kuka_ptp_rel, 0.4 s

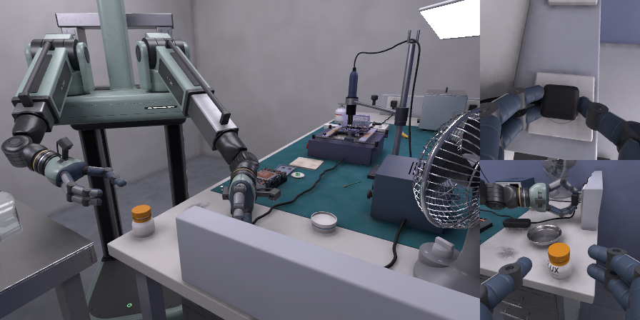R joints -1 60 24 88 -57 -25, 542 42 903, 44 85 -30, 89 -46 0, 61, tips 0 -40 145, 12 38 146, -12 38 146. L joints 23 60 147 -66 42 -128, 735 306 881, 96 -24 -14, 13 -4 99, 33, tips 0 26 145, 12 -25 146, -12 -25 146. Torso joints 688. Camera 1202 224 1174, -93 17 -32, 19 98 -2

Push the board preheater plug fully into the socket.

R: GRIP(60.9)
L: PTP_REL {A1 -0.39, A2 -0.02, A3 0.6, A4 0.37, A5 -0.29, A6 -0.24}
L: GRIP(18.8)
